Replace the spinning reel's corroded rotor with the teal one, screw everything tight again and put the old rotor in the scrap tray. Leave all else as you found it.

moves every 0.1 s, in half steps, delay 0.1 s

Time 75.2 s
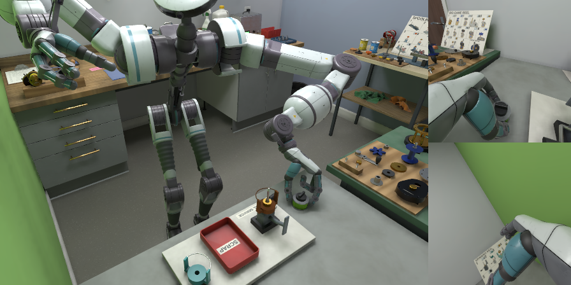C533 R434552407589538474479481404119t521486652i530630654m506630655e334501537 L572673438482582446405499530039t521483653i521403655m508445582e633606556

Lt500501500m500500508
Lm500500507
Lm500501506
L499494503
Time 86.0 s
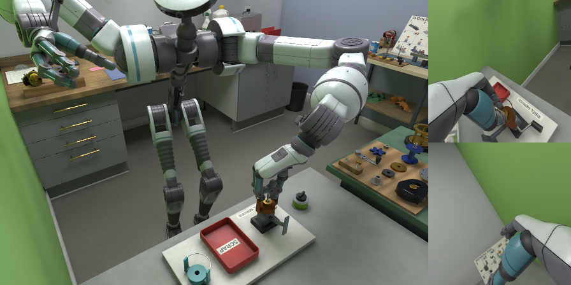C533 R434552407589538473479481404119t521486652i530630654m506630655e334501537 L537647413501600499600499509003t521459653i524425655m509446593e616581510

L497500499503606501500
L495498499503610498500e419508406
L496500500503612498500
L497498499503604498500e421496424
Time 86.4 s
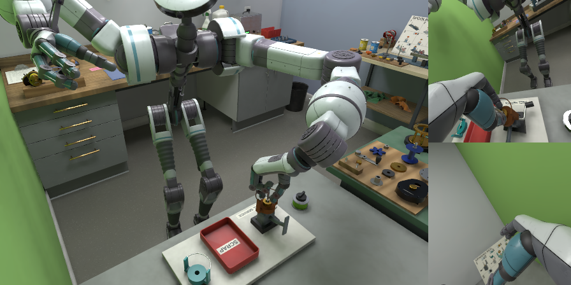C533 R434552407589538473479482404119t521486652i530630654m506630655e335501537 L537647413499600498576500435003t521459653i524425655m509446593e601584492

L498504501502582496500
L498512501502556496500t500497500i500503500e457494463
L498526501502528496500t500495500i501505500
L500528500t500494500i501505500
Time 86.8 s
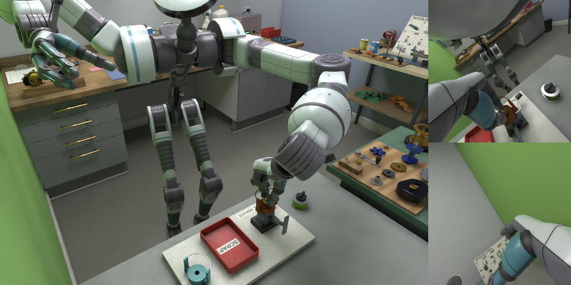C533 R434552407589538473479481404119t521486652i530630654m506630655e334501537 L537649413500600499541500409001t521458654i524428655m509446593e592584484

Lt500494500i501505500
Lt500498499i500506500
L502524499i501506500
Lt501493498i501504498m500500499
